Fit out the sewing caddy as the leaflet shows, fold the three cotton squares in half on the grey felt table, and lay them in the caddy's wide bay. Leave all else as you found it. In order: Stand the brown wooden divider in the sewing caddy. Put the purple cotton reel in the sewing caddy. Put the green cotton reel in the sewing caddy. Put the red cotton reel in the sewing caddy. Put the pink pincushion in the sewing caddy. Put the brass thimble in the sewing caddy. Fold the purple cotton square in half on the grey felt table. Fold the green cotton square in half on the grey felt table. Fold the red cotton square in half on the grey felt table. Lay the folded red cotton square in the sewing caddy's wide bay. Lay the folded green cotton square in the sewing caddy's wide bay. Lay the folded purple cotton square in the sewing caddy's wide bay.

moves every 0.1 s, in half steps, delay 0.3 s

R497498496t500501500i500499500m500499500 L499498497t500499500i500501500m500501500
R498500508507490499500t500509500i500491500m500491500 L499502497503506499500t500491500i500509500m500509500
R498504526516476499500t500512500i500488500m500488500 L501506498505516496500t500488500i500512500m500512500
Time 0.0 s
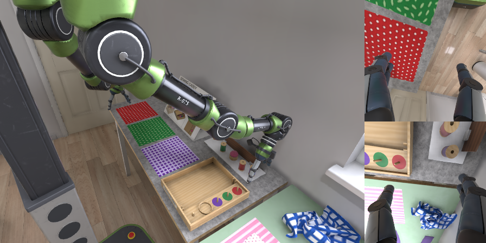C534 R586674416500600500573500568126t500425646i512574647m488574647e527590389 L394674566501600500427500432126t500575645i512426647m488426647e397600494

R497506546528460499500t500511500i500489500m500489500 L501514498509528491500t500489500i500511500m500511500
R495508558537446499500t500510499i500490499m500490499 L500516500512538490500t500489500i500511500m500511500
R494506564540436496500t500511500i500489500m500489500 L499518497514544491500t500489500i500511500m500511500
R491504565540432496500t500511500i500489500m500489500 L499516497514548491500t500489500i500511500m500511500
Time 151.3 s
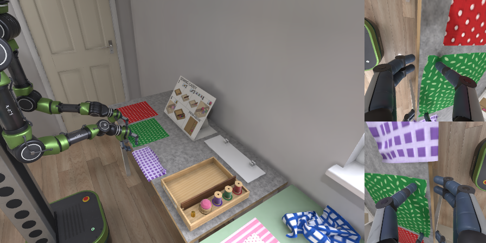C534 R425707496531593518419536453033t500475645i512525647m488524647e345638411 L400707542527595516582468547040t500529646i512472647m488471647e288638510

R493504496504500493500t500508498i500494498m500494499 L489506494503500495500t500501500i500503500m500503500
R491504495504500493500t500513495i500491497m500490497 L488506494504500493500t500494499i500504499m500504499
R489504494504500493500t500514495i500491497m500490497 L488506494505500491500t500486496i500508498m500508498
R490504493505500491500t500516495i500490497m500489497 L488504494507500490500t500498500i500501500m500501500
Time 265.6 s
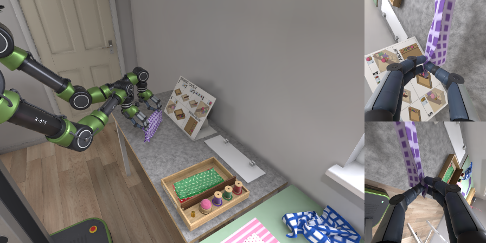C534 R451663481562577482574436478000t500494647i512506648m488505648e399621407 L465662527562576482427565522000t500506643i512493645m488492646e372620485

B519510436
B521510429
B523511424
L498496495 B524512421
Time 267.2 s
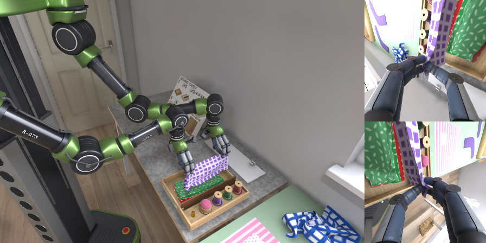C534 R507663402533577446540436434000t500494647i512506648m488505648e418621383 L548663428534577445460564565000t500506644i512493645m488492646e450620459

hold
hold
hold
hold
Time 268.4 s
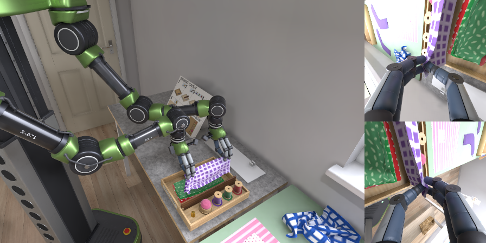C534 R507663400532577445539436434000t500494647i512506648m488505648e419621382 L549662424533577445461564566000t500506644i512493645m488492646e453620457

hold
hold
hold
hold
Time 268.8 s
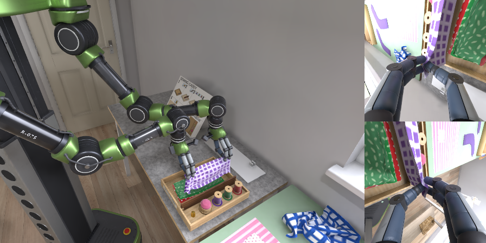C534 R508663400532577445539436434000t500494647i512506648m488505648e419621382 L549663424533577445461564566000t500506644i512493645m488492646e453620457

hold
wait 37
R497520492502500501500 L497518492504500502500
R498542487505500503500 L499542484505502503500
R497566485507502504500 L498566481507502504500
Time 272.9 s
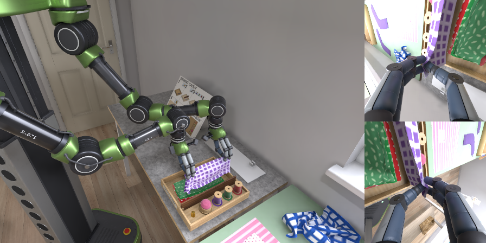C534 R508663400532577445539436434000t500494647i512506648m488505648e419621382 L549663424533577445461564566000t500506644i512493645m488492646e453620457

R498578487507502504500 L499578484507502504500
R496578495507500504500 L496578495507500504500
R492572507 L491570504505500503500
R487560516505500503500 L487560516505500503500
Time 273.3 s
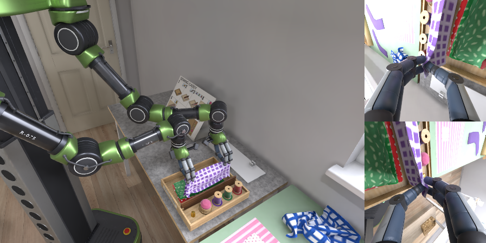C534 R508670398531579446539438432000t500494647i512506648m488505648e418621381 L549669422531578446461562568000t500506644i512493645m488492646e453619455

R481552524505500503500 L481552524505500503500
R477544531507500504500 L476544533507500504500
R473542538509500505500 L473540538509500505500
R471538543509500505500 L470536545509500505500
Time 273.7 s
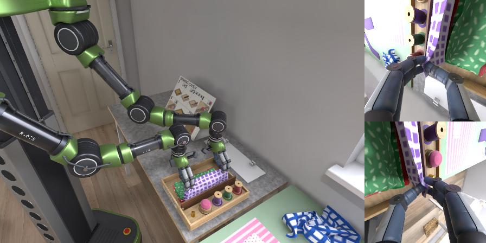C534 R507681399529581449540441430000t500494647i512506648m488505648e418621380 L549681423529581449460559570000t500506644i512493645m488492646e454619455

R468534549509500505500 L470534550509498505500
R467532550511500506500 L467532550509498505500
R466530552511500506500 L466532552511500506500
R468528549511500506500 L468528549511500506500
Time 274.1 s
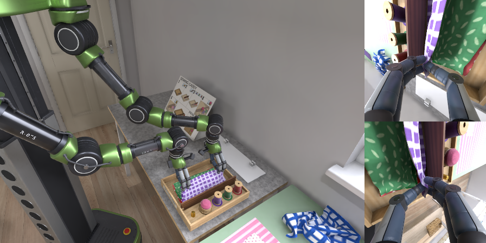C534 R503688406527583452542445428000t500494647i512506648m488505648e418621382 L545688430527583452458555572000t500506644i512493645m488492646e452620456

R472524542 L472524542
R481516528505500503500t500505497i500497498m500496497 L481516528505500503500t500501500i500500501m500499500
R488506514t500497498i500504498m500504498 L487506516t500506501i500496501m500496501
Rt500491499i500508499m500509499 L495498506t500509501i500493501m500494501
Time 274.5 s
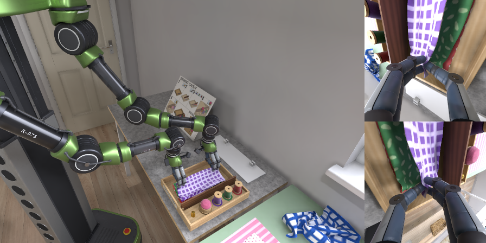C534 R498693414525586456543450425000t500494647i512506648m488505648e417621384 L540693438525587457457550575000t500506644i512493645m488492646e449623459

R496494503t500490499i500509499m500509499 L495494502m500494501
R495492502t500493500i500506500 L497492501
R494490503 L495490502i500498500
R491482509497500496500 L491482509496500498500
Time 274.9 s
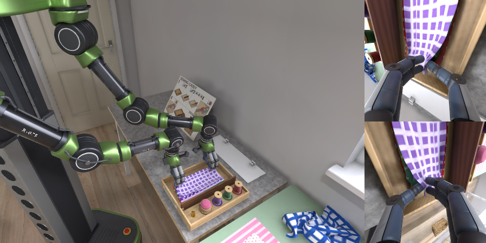C534 R496695417524587458544451424004t500489645i512510646m488510647e417621385 L538695441524587458456549576006t500512645i512489646m488488646e447624460

R487472516494500495500t500495500i500505500m500505500 L487472516493500496500t500505501i500495500m500496500
R484462519492500494500t500487500i500513500m500513500 L486460522489500494500t500513501i500487500m500488500
R479450518488500494500t500483500i500518500m500518500 L489448526488500492500t500519500i500482500m500482500
R471432517484500492500 L495430531485500490500
